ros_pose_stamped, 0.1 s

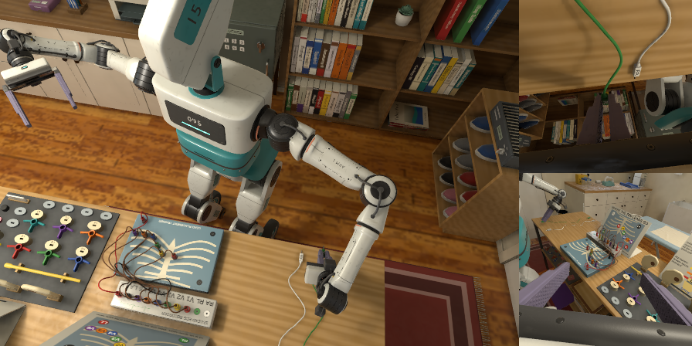R 309 -431 353, 42 79 -44, 88 -47 0, 128. L 206 495 65, -66 -22 -72, 32 -95 0, 11. Base. Camera 639 459 1145, -48 -24 -84, -47 88 2
right_pose: {position: {x: 0.3094, y: -0.4314, z: 0.3525}, orientation: {x: -0.727, y: -0.437, z: -0.453, w: 0.273}}
right_gripper: {position: 0.1280}
left_pose: {position: {x: 0.2059, y: 0.4952, z: 0.0655}, orientation: {x: 0.914, y: 0.151, z: -0.371, w: 0.060}}
left_gripper: {position: 0.0108}
base: {forward: 0.0000, left: 0.0000, turn_left: 0.000}

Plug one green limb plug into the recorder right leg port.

right_pose: {position: {x: 0.3093, y: -0.4312, z: 0.3527}, orientation: {x: -0.727, y: -0.437, z: -0.453, w: 0.273}}
left_pose: {position: {x: 0.2043, y: 0.4937, z: 0.1008}, orientation: {x: 0.922, y: 0.143, z: -0.356, w: 0.055}}
left_gripper: {position: 0.0000}
base: {forward: 0.0001, left: -0.0001, turn_left: 0.000}
